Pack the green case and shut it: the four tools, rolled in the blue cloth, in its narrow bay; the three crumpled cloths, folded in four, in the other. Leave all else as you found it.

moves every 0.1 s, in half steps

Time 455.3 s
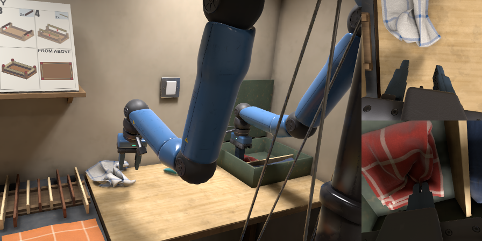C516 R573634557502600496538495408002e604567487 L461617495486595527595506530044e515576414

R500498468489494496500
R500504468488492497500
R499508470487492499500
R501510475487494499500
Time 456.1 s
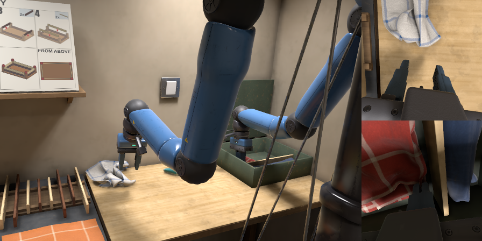C516 R573636547505598483546482413002e603567486 L461617495486595527595506530044e515576414

hold
R500500500499500502510
R499500502499500502508
R499500504500500500516
R498498506
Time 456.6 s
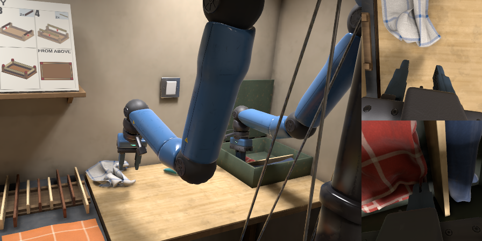C516 R572637548505598483546482413002e603567486 L461617495486595527595506530044e515576414

R498496506
R499488504502500501500
R499478502504500500504
R500468504508500501500
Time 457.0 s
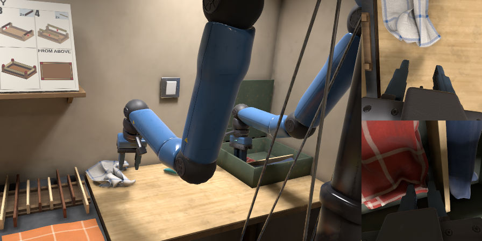C516 R572634549505599484546484413022e603567486 L461617495486595527595506530044e515576414

R501462507510500502506
R502460512514500503500
R501460518515498506509
R504462523517496507500
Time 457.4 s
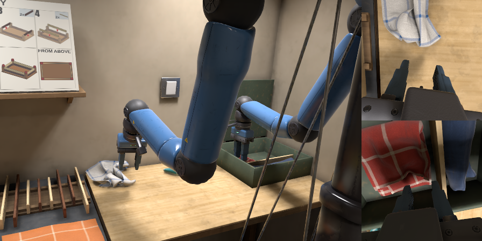C516 R572625551501600494547494412037e605569482 L461617495486595527595506530044e515576414

R502466527517496507507
R503472525513498505500
R503480519511498504500
R502490512
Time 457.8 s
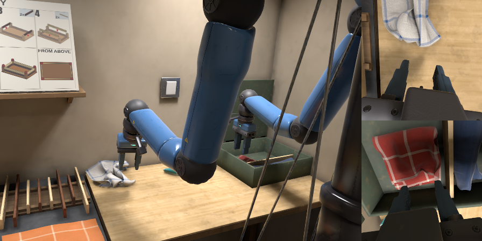C516 R573619557497600505549506413044e607570481 L461617495486595527595506530044e515576414

hold
hold
R501500498
R501498498
R500494500502492501500 L502500505500504500500
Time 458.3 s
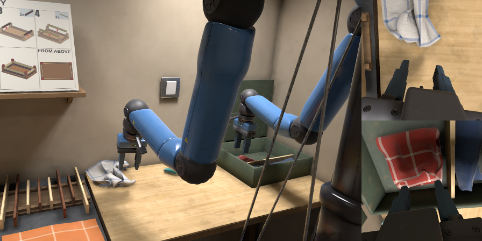C516 R573618557497600506550507413044e607570481 L461617495486595527595506529044e515576414

R497488501504484500500 L503498510499508502500
R495482502506476500500 L504498512500512504500
R495476502507468499500 L506500513500514504500
R495476502507466499500 L507500516499514502500
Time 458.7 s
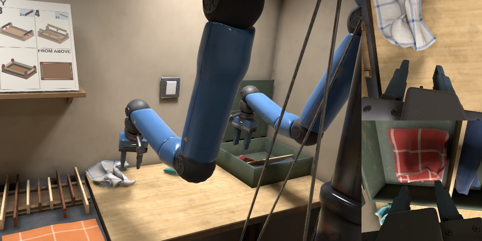C516 R572614557496599510566510426044e607570480 L462617498486595528598508520044e514576415

R493478501509466499500 L505498519499518504497
R491478501509466499500 L505500519500520504497
R489480500509468499500 L507500520500518504500
R488484502509468499500 L507500520500518504500
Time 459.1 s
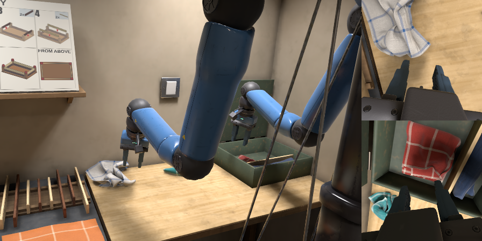C516 R570609558493599515583514446044e607571479 L464617503487595530599511506041e513575418

R488488502507466499500 L507498520500518506500
R489492500507466499500 L508500518500518506500
R489492500507466499500 L508500518499520504500
R489494500508466497500 L507500520499520504500
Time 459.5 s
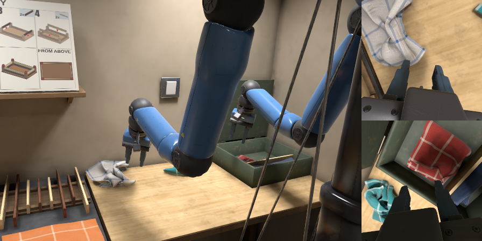C516 R567608558490598519595515471044e607571478 L465617507488594531598515491041e513574420

R487494501509468495500 L507498520500518504500
R483496500507468494500 L508500518500518504500
R481496499506466496500 L508500518500520504500
R481496499506466496500 L508500518500520504500
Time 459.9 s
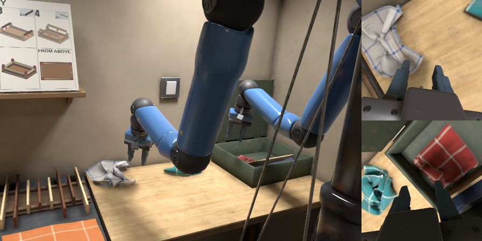C516 R564607558488597521599513498044e606571477 L467618511490594533595519477041e512574423

R481496499508468497500 L508500518500518504500
R481496499508468497500 L508500518500518504500
R479496498506466496500 L509500516499518504500
R479496498506466496500 L509500516499518504500
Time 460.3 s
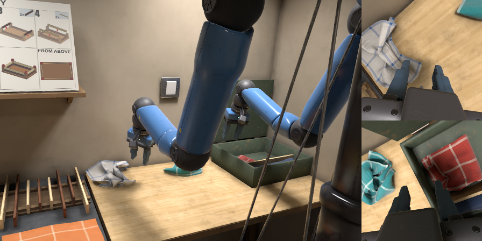C516 R559606558485596523597509524044e605571477 L469618515491594534590521463041e511573425

R479498498507466494500 L509500516500518504500
R479498498509468495500 L509500516502520505500
R479496498508468497500 L509500516502520505500
R479498498506466496500 L510500517502518505500
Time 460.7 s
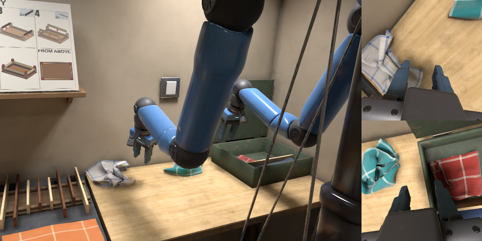C516 R554605557483595524588503548044e604571477 L471618519493593536583525450041e511572427

R480498501506466496500 L510502517502518505500
R480500501509468495500 L509504516500518504500
R481500499509468495500 L509502516502518505500
R481500499509466495500 L509502516502518505500
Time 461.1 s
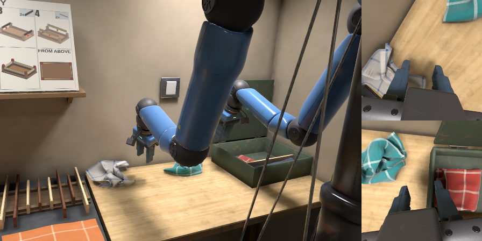C516 R550606558480595525572496569044e603571477 L473619523494592538574529440041e511571429

R481500499509466495500 L510504517502518505500
R483504500509468495500 L510504517502520505500
R482504501509468495500 L511506515503520503500
R482504501509468495500 L511506515503518503500
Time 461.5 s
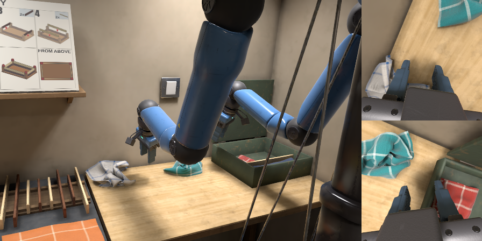C516 R546606558478594526552489585044e602570478 L475620527497592540563533430041e511571431

R480506501511468494500 L509504516502518505500
R480508501511468494500 L509506516502518505500
R483508500509468495500 L511506515502518505500
R483508500509466495500 L512506513502518505500
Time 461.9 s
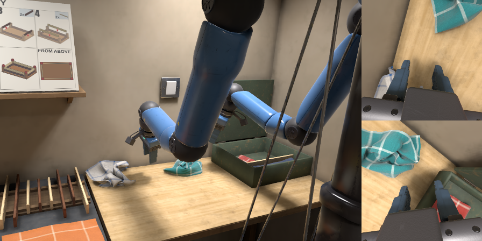C516 R542608558475593527528480594044e601570478 L477622531499591542551536422041e510570433

R483510500509466493500 L512508513502518505500
R482510501509468495500 L511508515502520505500
R482510501509468495500 L511508515503518503500
R480512501509468495500 L510506513501516503500
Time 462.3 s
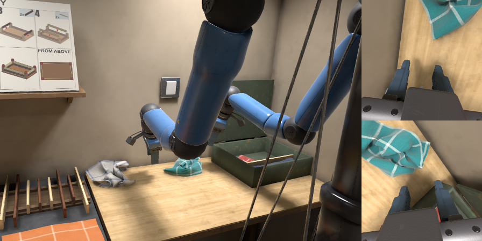C516 R537611558473592527502473596044e600570478 L480624534502590543539539416041e510569435

R480510501509468495500 L507504509500514504500
R485508500509474495500 L505504509501512503500
R491506501506482496500 L506504507501510503500
R496504500503490499500
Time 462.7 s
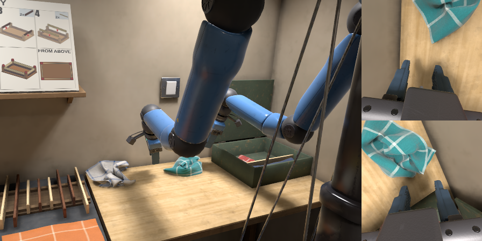C516 R534613558471592526484468593044e598569479 L481624536504590543530540414041e510568436

L502500501
hold
hold
L509500506496494499500
L521502513493486497500
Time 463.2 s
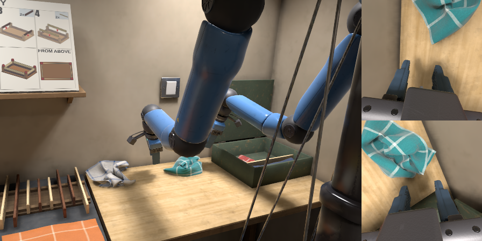C516 R534613558471592526484468593044e599569479 L482625536503590542532539414041e510568437

L530504516489478496500
L534506518485472494497
L531508519484470491500
L528510516484472491500
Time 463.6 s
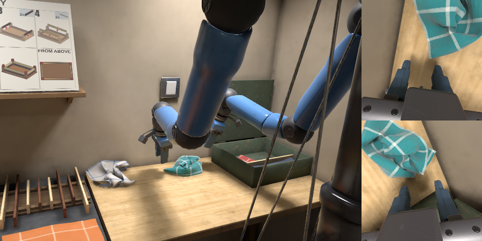C516 R534613558471592527484468593044e599569479 L489626540500594533550529418038e512564444

L525512514483472493500
L521514513483470493500
L517522511484470496500
L514530508485472500500
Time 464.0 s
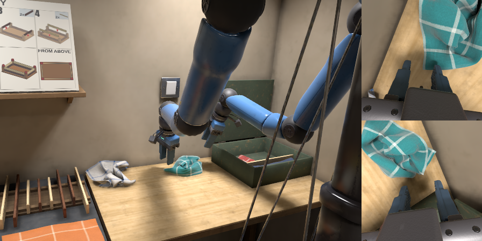C516 R534613558471592527484468593044e598569479 L493630543498598521569516429038e512558455

L509536506488476504497
L504540501490482503497
L501536498
L501526498
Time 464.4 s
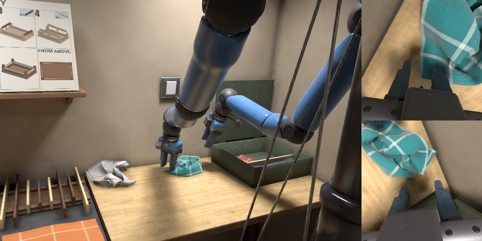C516 R534613558471592526484468593044e599569479 L495639544495599513578512438038e512549464

L501514496500500500492
L504506495498500499489
L507506494
L506506496500500500494
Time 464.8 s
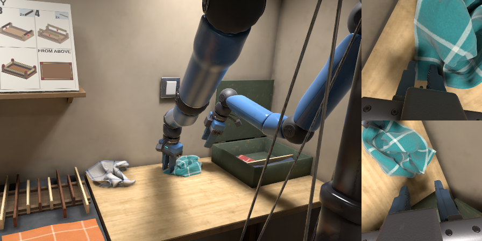C516 R534613558471592527484468593044e599569479 L495640543495599512578512438024e512547466

L507506494
R500500500 L505504493501500498491
L507506492499500497500
L507504494
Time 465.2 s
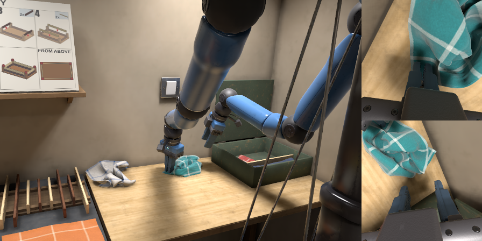C516 R534613558471592527484468593044e599569479 L497640542496599512578511438007e513549464

L505504493
hold
hold
L501504496498500499495
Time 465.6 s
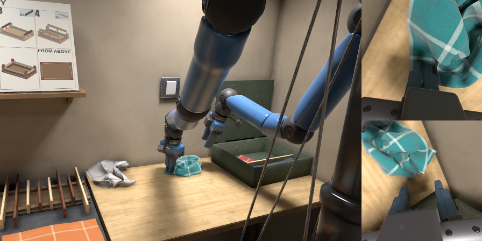C516 R535613558471592526484468593044e599569479 L497640542496599512578511438007e513550463

hold
hold
hold
hold
hold
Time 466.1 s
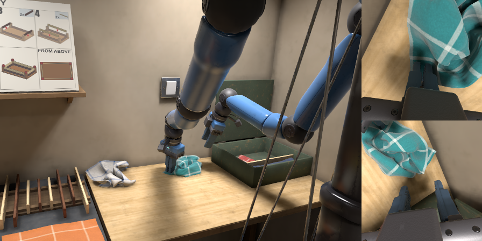C516 R534613558471592527484468593044e599569479 L497640542496599511578510438005e513550463

hold
hold
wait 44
R499502493498500499500 L494504489
R499502487496500499500 L488506476496502499500
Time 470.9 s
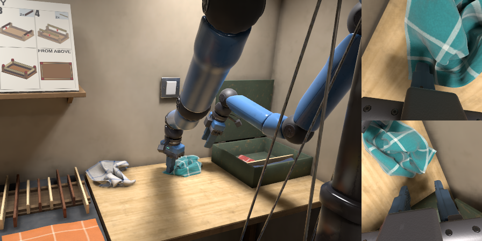C516 R534613558471592526484469594044e599569479 L497641541496599511578510438000e513551462

R499502482494502498500 L485506462494502498500
R497504480494502498500 L482506454493500495500
R494504476494502498500 L481506451493500497500
R493504474493502497500 L483506450493502497500
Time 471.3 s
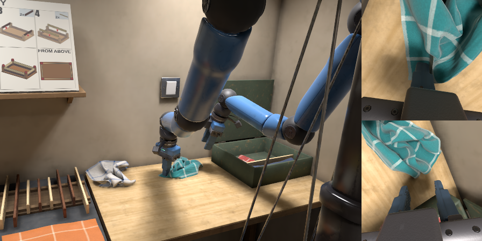C516 R534614553472593523485473595044e598570477 L493641533498600507578506438000e512557455

R496506473491502496500 L486506449494502498500
R495506474493502497500 L486506449494500498500
R493506474493502497500 L488506450
R493504474493502497500 L488506448496500500500
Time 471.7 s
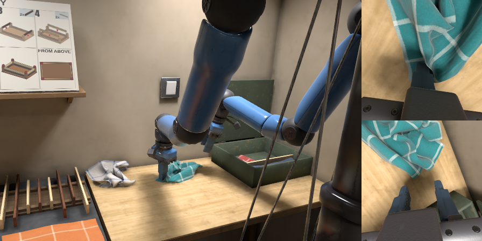C516 R533615547475595517486479597044e598570476 L490641523499600504578503437000e512564446

R493504474494500498500 L488506448494500500500
R491504473496498499500 L488506448
R491504475496498500500 L488506448496500499500
R491504475496496500500 L487506447
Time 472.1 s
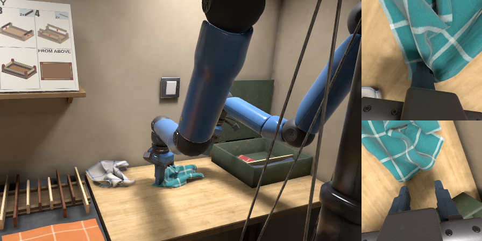C516 R531616541476596514485482597044e598570474 L488641512500600501578501437000e513568437

R491504475496496499500 L486506449
R489504474496498499500 L485504451
R489504474496498500500 L485504451
R488504476496496500500 L485506451
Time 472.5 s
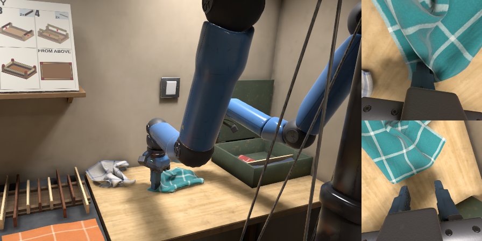C516 R529617536476597510483485597044e598571472 L485641503500600501578501437000e514572428

R491502479 L485506451
R493502480498498499500 L487504452
R492502482496498499500 L488504459
R493502486 L491506468
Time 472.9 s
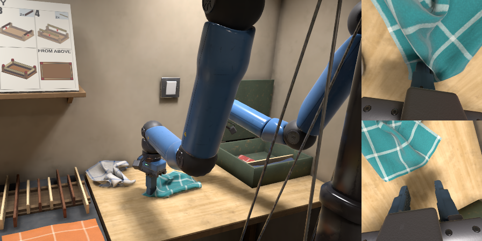C516 R527618531476597508481488597044e597571471 L482641493500600501578501437000e515575421

L495504481
R498500499
L500504496
hold
R497500501500498500500
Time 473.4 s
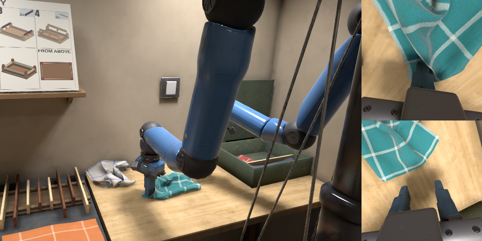C516 R526618530477597507481488597044e597571471 L481641491500600501578501437000e515575419

R487504506503492499500
R477506510505484498497
R464510514506476496500
R456514519508470497500
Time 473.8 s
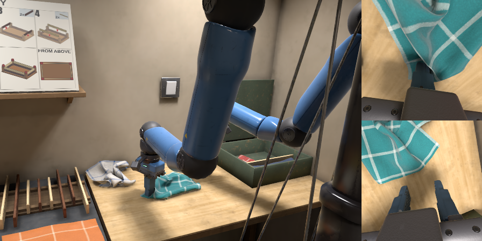C516 R522619532477597507469486594044e593569474 L481641491500600501578501437000e515575419

R454516518510468497500
R457518515510468496500
R461520512510468496500
R461522510510468497496
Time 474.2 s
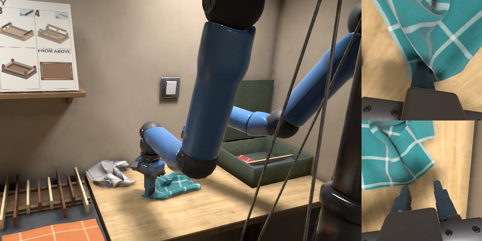C516 R512623536479597509446481582041e585564479 L481641491500600501578501437000e515575419

R464524509510468497500
R465524506509468495500
R466526504509468495500
R467528502508468497500
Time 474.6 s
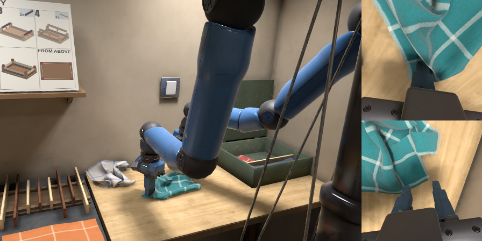C516 R504629537480597510427478564037e578559482 L481641491500600501578501437000e515575419

R474532500508468497500
R480536501506470496500
R489538500503482497500
R498534499 L501504496
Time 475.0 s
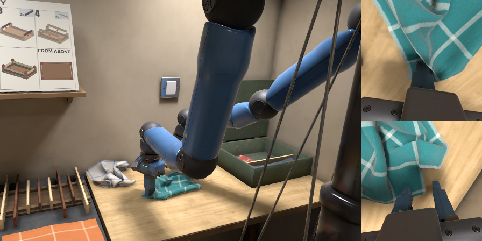C516 R500637537480598510414478547037e571552486 L481641491500600501578501437000e515575419

R510522497501502498500 L504504491
R517506494498506495500 L509504482
R529504488496508494500 L516504472
R536506486495510491500 L521504463
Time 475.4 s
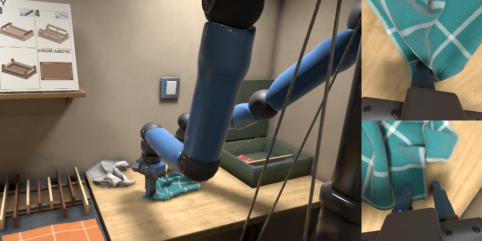C516 R503640536483598509415481550037e572553485 L482641488500600501578501437000e517576416

R543506485494512489500 L525504458
R546506482492514488500 L528504457
R549506481492514488500 L529504455
R548506483491514490500 L527504455
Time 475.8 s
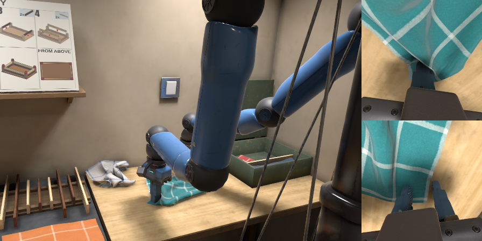C516 R513641533492600506419490558037e577558482 L488641480499600501578501437000e522577407

R548506483491514490500 L527504455498500499500
R546506482491512490500 L526504457
R543504483493512491497 L523504460
R536502484494510493492 L520504465
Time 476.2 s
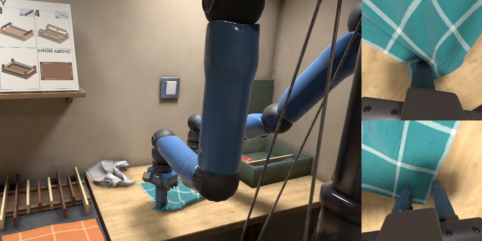C516 R522641529500600500425500566037e582562480 L493641471499600501578501437000e526578398

R523502490495506496500 L513504477
R511502494497502497490
R507502494
R507502494498500499493
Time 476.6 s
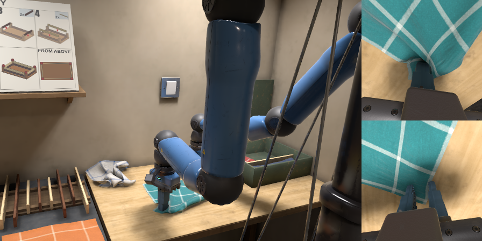C516 R526641527502600498426502568024e584564479 L494641469499600500578501437000e527578396

R507502494
R507502494501500498491
R507502494499500497500
R505502493498500499495
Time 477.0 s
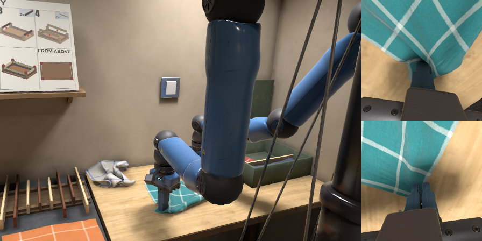C516 R527641526502600498426503568007e585565478 L494641469499600500578501438000e527578396

R504502495498500499500
hold
hold
R500500500499500497514 L500484500498502499508
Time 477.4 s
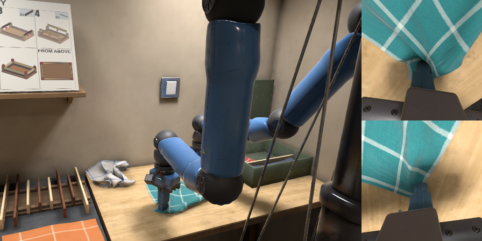C516 R527641526502600497426504568000e586565478 L494641469499600500578501437000e527578396

R500498500501502498523 L499466504498504499513
R500492500501508503500 L492458520500512500500
R500484500503514503530 L486462540500522500520
R500482500503520503500 L481468559500530500500
